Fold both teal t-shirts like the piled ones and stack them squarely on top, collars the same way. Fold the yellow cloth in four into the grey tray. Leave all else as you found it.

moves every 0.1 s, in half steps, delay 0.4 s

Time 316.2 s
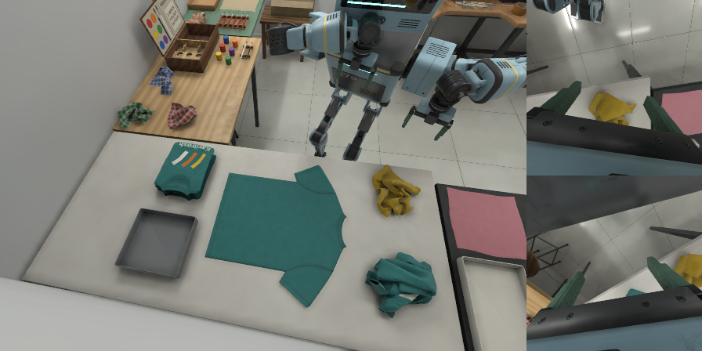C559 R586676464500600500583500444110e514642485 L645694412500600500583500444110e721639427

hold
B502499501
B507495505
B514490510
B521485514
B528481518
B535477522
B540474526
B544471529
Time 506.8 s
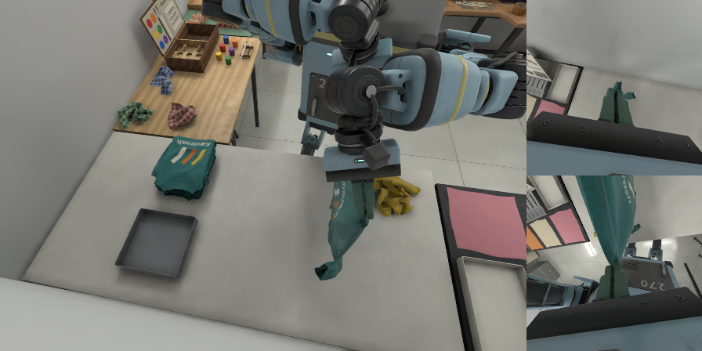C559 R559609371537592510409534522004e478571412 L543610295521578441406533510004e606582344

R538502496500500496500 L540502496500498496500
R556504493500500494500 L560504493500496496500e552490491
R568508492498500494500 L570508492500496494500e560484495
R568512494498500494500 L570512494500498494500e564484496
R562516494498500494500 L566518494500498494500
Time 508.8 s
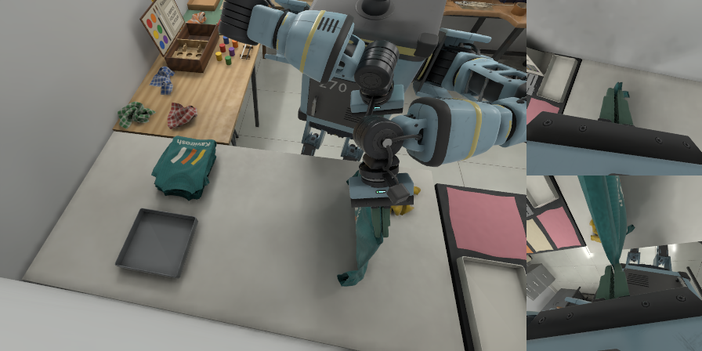C559 R573637371533594511407530521004e487577401 L558638295517579442405529510004e625591336

R450550509503500516500 L450550509503506514500
R448550509503498516500 L450548509501504516500
R448548509503498514500 L449548511501504516500
R448548509503500514500 L449548511501506514500
R449550511503500516500 L448550509499506514500
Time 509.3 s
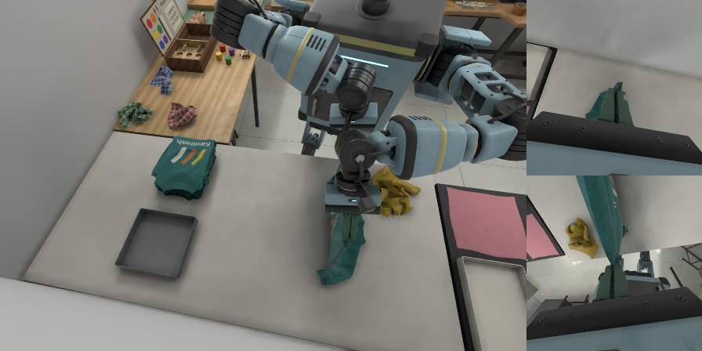C559 R559651373520597514404517521004e483579402 L544652298505583444402516515004e619600334

R451550511503498516500 L448550509499504514500
R450548509503498514500 L450548509499504514500
R448548509503500512500 L450546509499504512500
R449548511503500512500 L451548511499504512500
R449548511503498512500 L449548511499504512500
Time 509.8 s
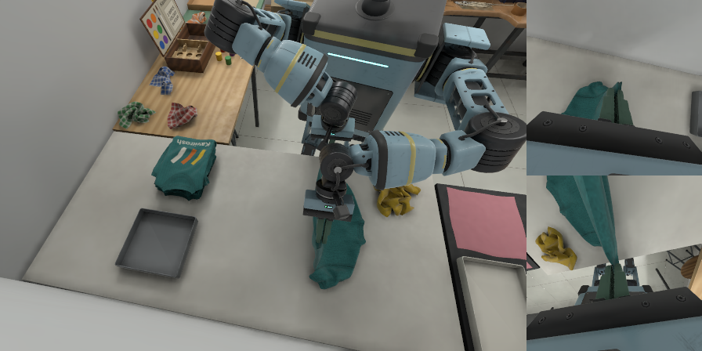C559 R545665376506598516402503520004e479581403 L530665301491583445402503519004e612609333

R450548509503498512500e498508496 L448548509499504512500
R450548509501500512500e500508496 L450548509499504512500
R450546509501500512500 L452548509499504512500
R454542509503500512500 L454540509497504510500
R460536508503498510500 L460536508498502508500
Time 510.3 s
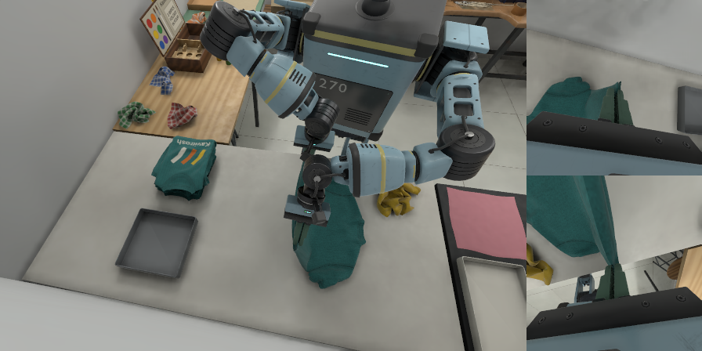C559 R532678379495598519402491519004e476585402 L516678303480581445403492523004e604619334

R470528506500498506500 L470528506498502508500
R480518503500500504500 L480520503
R490510503 L490510503
hold
hold
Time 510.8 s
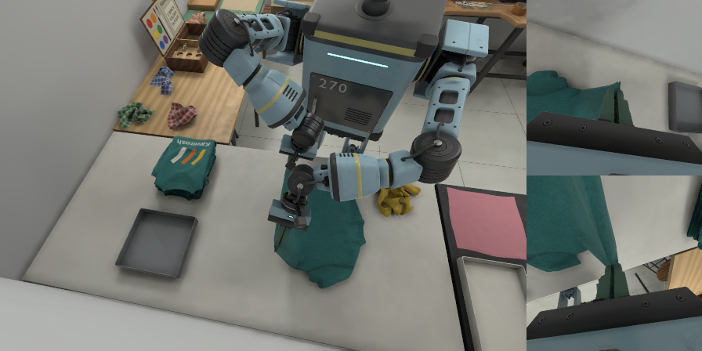C559 R519690381485597521403481518004e475589401 L504690306471578444405483525004e595628338

hold
hold
hold
hold
hold
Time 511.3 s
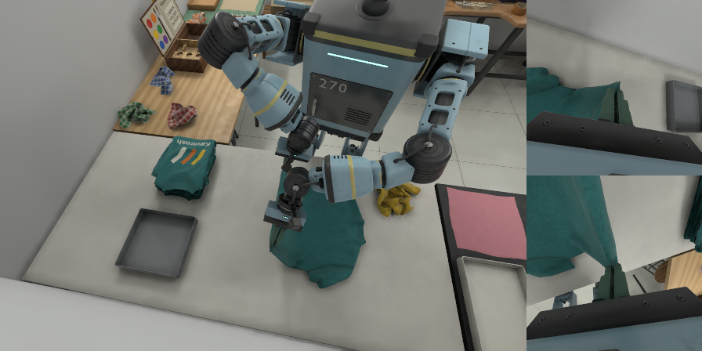C559 R517693382483596521404480518004e474590401 L501693307469577444405481526004e593630339

hold
R502500500 L502500498
R504500498 L506500498 B500498500
R508500498 L508500498 B501496499
R510500497 L510500497 B501495498
R512500495500498500500 L514500497500498502500 B502494498
R518500495 L522500495 B502493498
R522500495 L526500493 B502491498
R524500493 L526500493 B502489497
R524500493500498500500 L528500492500498498500e523488489 B502488497
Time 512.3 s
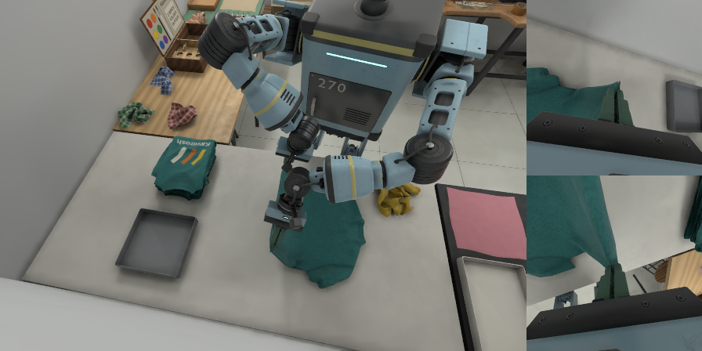C559 R517693382483596521404479518004e474590400 L501693307469577444405481526004e593630339

R526500493 L530500494 B503488496
R532500492500498500500 L536500492500498500500 B503487496
R533498490 L539500488 B503486496
R534500492500498500500 L539502490500498500500 B503485496
R534500492 L538500492500498500500 B503484495
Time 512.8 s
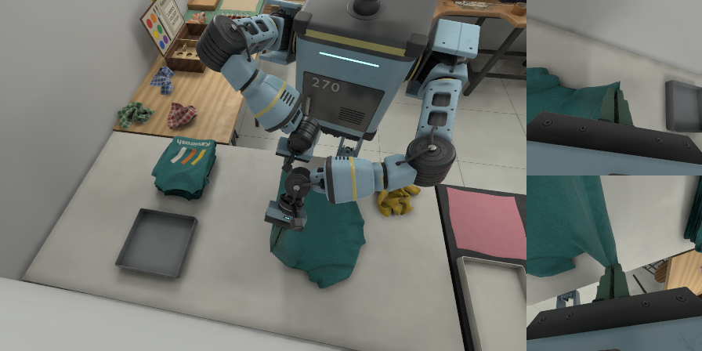C559 R517693382483596521404479518004e473591399 L502693306469577444405481526004e593629337

R535500490500498500500 L539500490500498500500 B504484495
R535500488500498500500 L541500490500498500500 B504484495
R537500488500498500500 L541500488 B504484495
R537500490500498500500 L541500490502498500500 B503484495
R536500492 L540500492 B503484496
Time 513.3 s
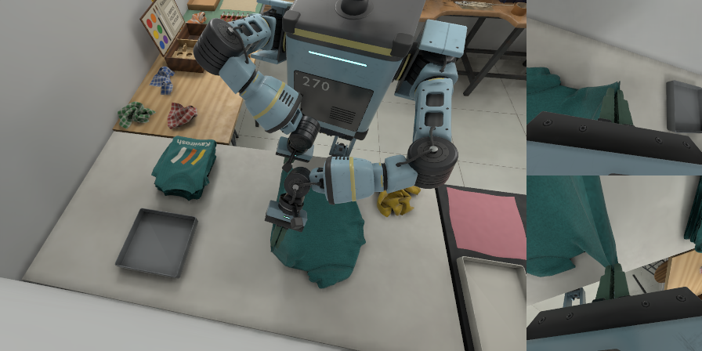C559 R517693382483596521404479518004e471592399 L502693306469577444405481526004e593628334

R534500492500498500500 L540500492500498500500 B503484496
R534500492 L537500490 B503485496
R531500490500498500500 L535500488500498500500 B503486496
R532500492e530500492 L533500490e528492498 B503487496
R528500492 L532500492500498500500e528490498 B503487496
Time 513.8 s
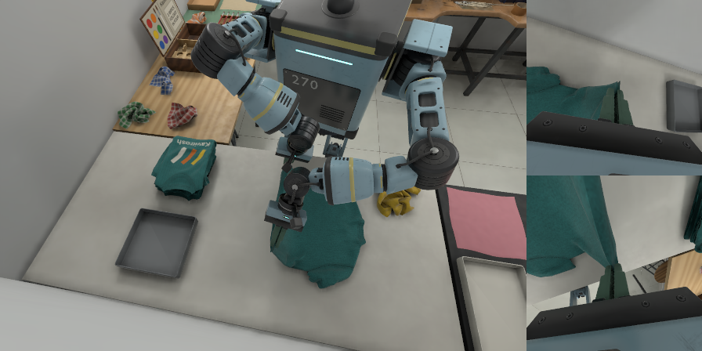C559 R517693382483596521404480518004e469594398 L502693307469577444405481526004e593627333

R524500493498498500500 L530500492 B503488496
R522502495500498500500 L526504495500498500500 B502490497
R520500493 L522500495 B502491498
R520498495 L522498495 B502493498
R514498497 L516498495 B501494498
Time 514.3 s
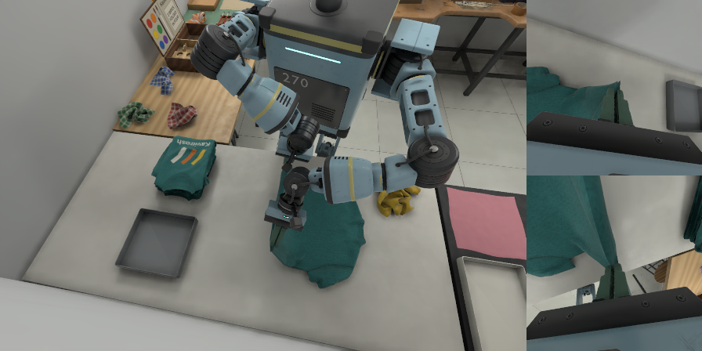C559 R517692382483596521404479518004e468595399 L501692306469577444405481526004e592625334

R510500497 L512500495 B501495498
R508500500500498500500 L508500500
hold
R502500498
hold
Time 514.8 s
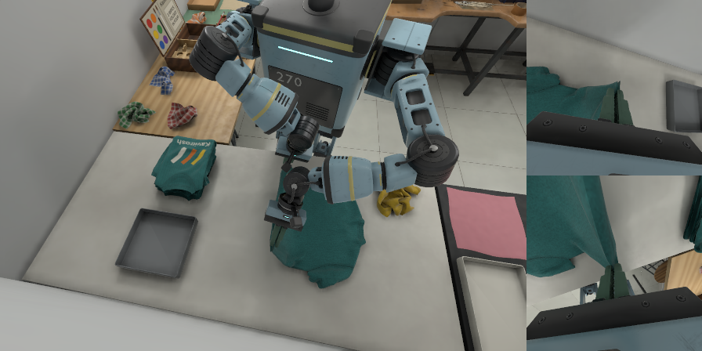C559 R516693382483596521404479518004e467597399 L501693306469577444405481526004e592625334

hold
hold
hold
hold
R490510503500500498500 L490510503500500498500
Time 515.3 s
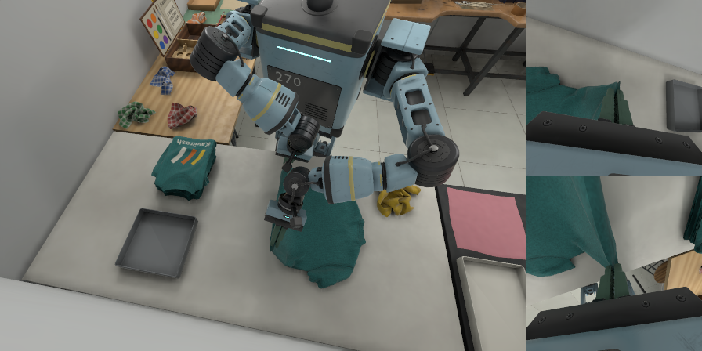C559 R517693382483596521404479517004e467597399 L502693306469577444405481526004e592625334

R478520503500500494500 L478520503500498496500
R464534506498502492500 L464534506502498492500
R454542509497502490500 L454540507501496490500
R453546511497500488500 L452546509499496488500
R450546509497500488500 L452546509499496488500
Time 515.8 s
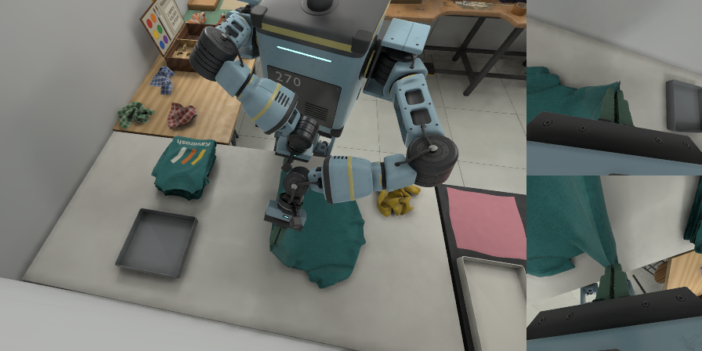C559 R516693382484596521404480517004e466597399 L501693307469577444405481526004e591626334

R450546509497502488500 L452544509501496488500
R452546509497502490500 L454544509501498490500
R456540508497500490500 L458540508499498490500
R462534506498500492500 L464534506500498492500
R472526506500500494500 L472526506500498494500
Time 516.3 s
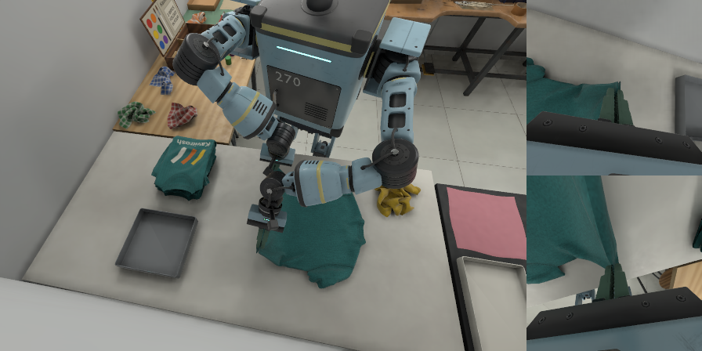C559 R505704384493598519402490518004e453603402 L489704309479580443403491523004e573632337

R482520505500502496500e473522512 L480518503500498496500
R490510503 L490508501
hold
hold
hold
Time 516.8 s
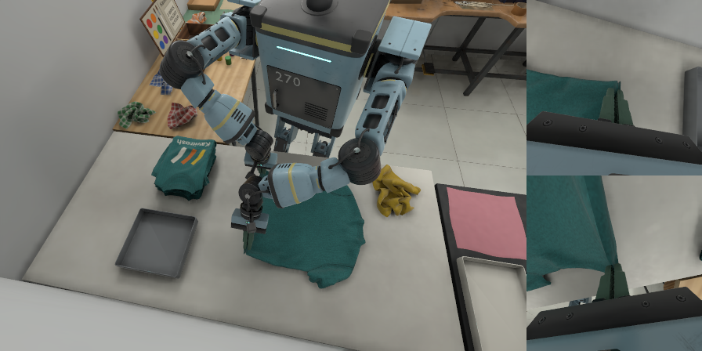C559 R494714387502598517402499519004e442609406 L479714311488582444402499520004e558639344

hold
R500500500500500498500
hold
R504500498 L504500498 B500499500
R508500498 L510500497 B501497499
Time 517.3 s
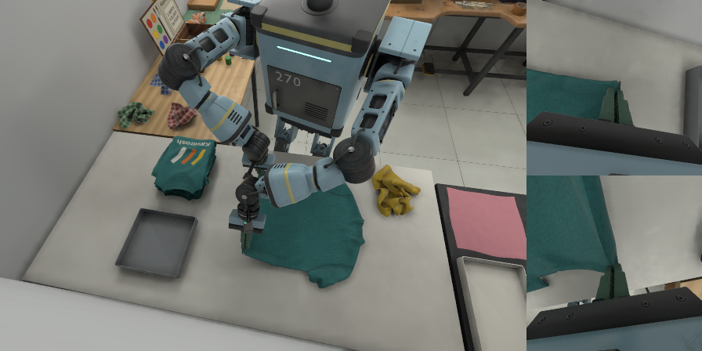C559 R493716387503598517402500520004e440611407 L478715311488582444402500520004e556640346

R512500495500498500500 L514500497 B501495499
R516500495 L516500495 B502492498
R520500495 L522500493500498498500 B502490498
R524500493 L526500491 B503489498
R528500490 L530500492 B503488497
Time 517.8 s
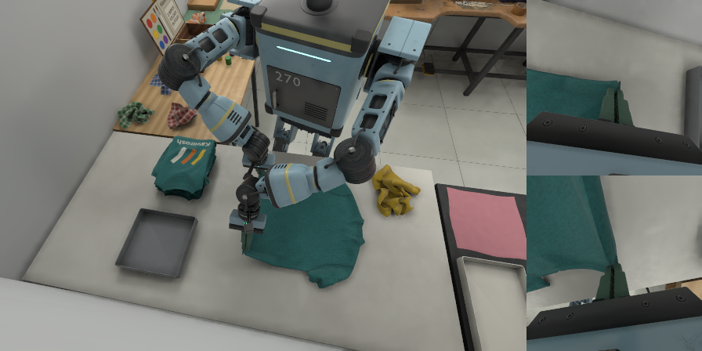C559 R493716387504598517402500520004e439611407 L478715311488582444402500520004e556640345

R531500490500498500500 L533500490e529488486 B503487497
R531500490 L535500490500498500500e529488486 B503486497
R531500490 L536500492e531492486 B503485497
R531500490500498500500 L538502492502498500500e533496486 B503484496
R531500490 L535500490e533494488 B504484496
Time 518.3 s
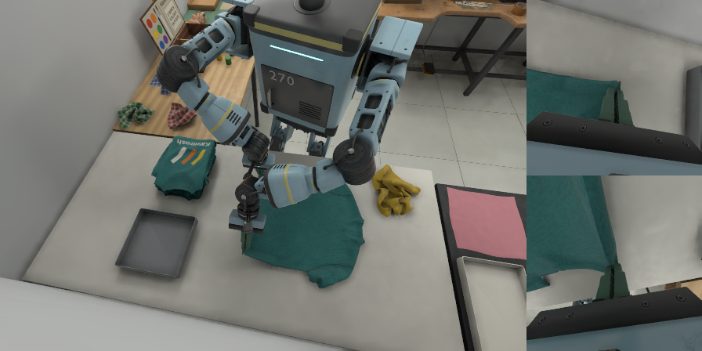C559 R493716387504598517402500520004e438612407 L478715311489582443402500520004e555639343

R533500490 L535500488500498500500 B504485496
R531500490 L533502488 B503486497
R529500490500498500500 L533500490 B503487497
R526500493 L530498492 B503488497
R524500493 L526500493500498500500 B502490498
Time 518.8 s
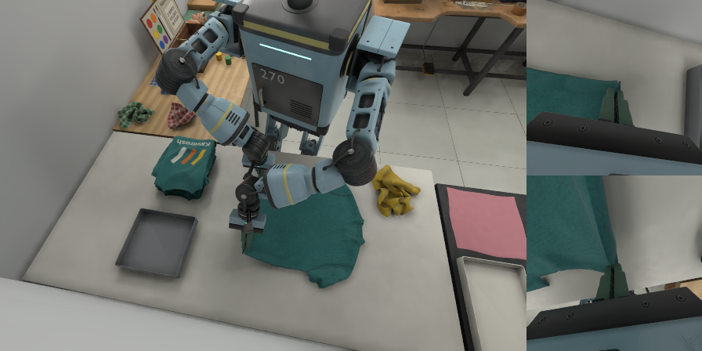C559 R493716387503598517402500520004e436614407 L478715312488582444402500520004e554637342

R520500493 L522502495 B502491498
R516498495 L518500495 B502493498
R510500497 L512500495 B501495499
R506500498 B500497500
R504500500 L504500500
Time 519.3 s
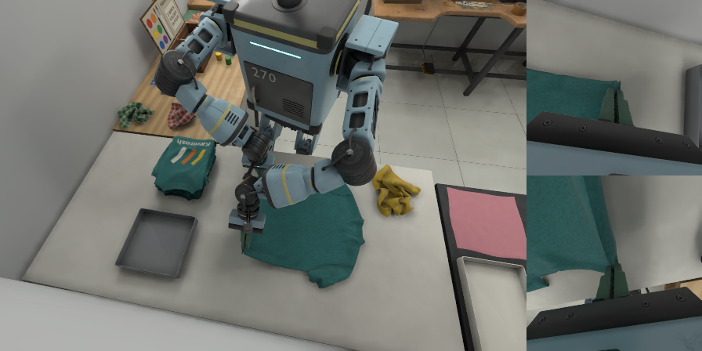C559 R493716387504598517402500520004e435616407 L478716311489582444402500520004e554636341

hold
hold
hold
hold
hold
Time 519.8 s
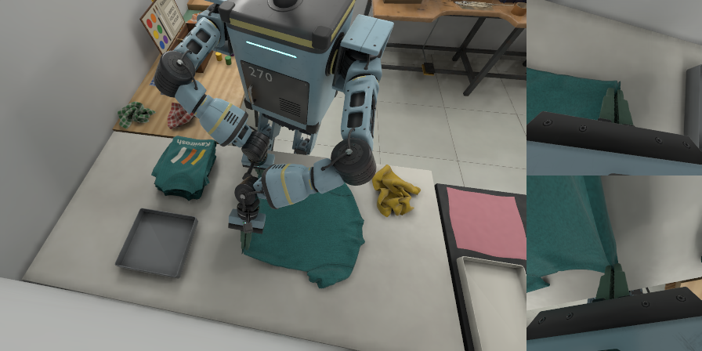C559 R493716387504598517402500520004e435616407 L478716311489582444402500520004e553636342

hold
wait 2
R492508502500500496500 L492508500500498496500
R482518505498500492500 L482516501498498492500
R468528508497502486500 L470528504497496486500
R460532508497502482500 L460532504495494484500
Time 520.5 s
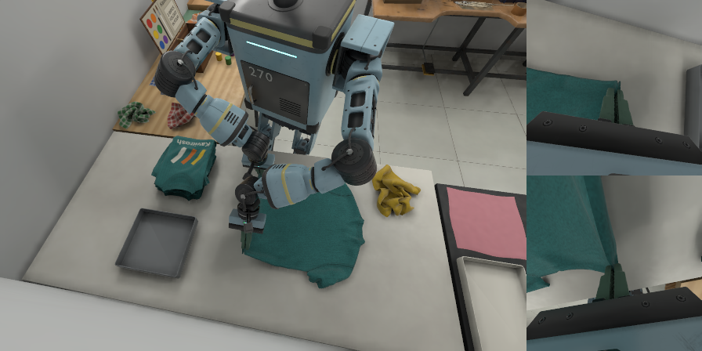C559 R493716387504598517402500520004e435616407 L478716311489582444402500520004e554636341

R459536510497502480500 L456536504495494482500
R459538512495500482500 L458536502495496482500
R463534510495500484500 L462532504497496484500
R468528508497500486500 L468528504497496488500
R476522507499502488500 L476520501497496490500
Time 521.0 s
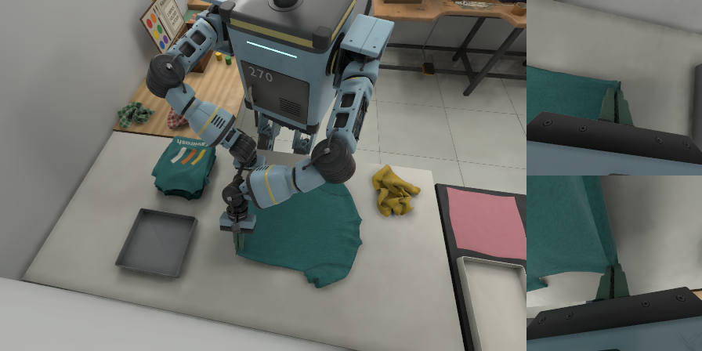C559 R486722388515598515403511521004e426620411 L471722312499581442402511516004e542640346

R484516505500502492500 L484514501498498492500
R492508502 L490506501
L498504500498500500500
hold
hold
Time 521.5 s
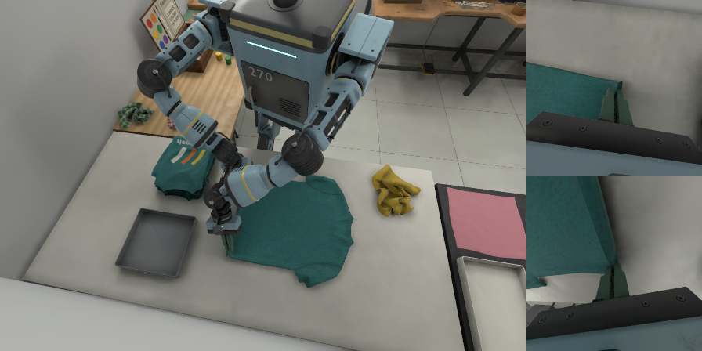C559 R478730391528595512406525522004e413628419 L462729313512579440404524512004e524649358

hold
R502506498500500504500 L500504500500502504500
R504512498500498508500 L502508500502502508500
R504516500503498512500 L506512498503504510500
R504514500503500512510e519508487 L504512500503504510510
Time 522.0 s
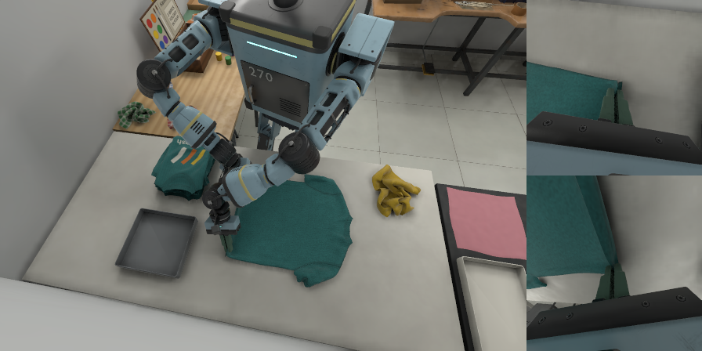C559 R477730391528595512406525522004e412629420 L462730314512579440404524512004e522650360

R500508500500500508504 L500508500502502508504
R496504500500500504508 L496500500502500504506
R492498500500500504500 L492496500500502504500
R490498503502500504513 L490500503500502504521
R490500503502498504500 L490500503500502504500
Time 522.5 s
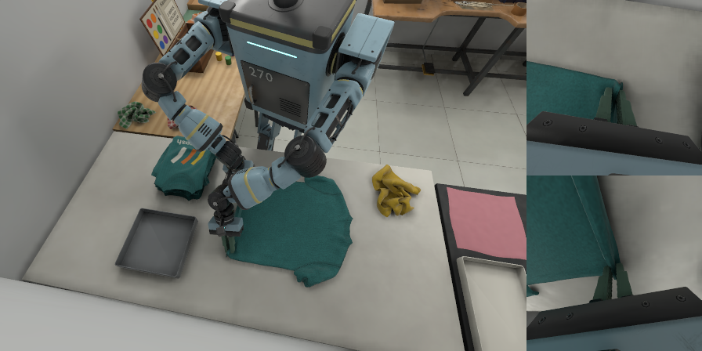C559 R478733391520597514404517521011e416630417 L462733314505580441402517515011e526650357

R488500501500500506511e494506504 L488500503502502506511
R486500503500500506500e494504506 L486500503
R486500503500500504508 L486500503500500504508
R488500501500500504500 L486498505500502504500
R490500503502500504504 L492502502500502504504
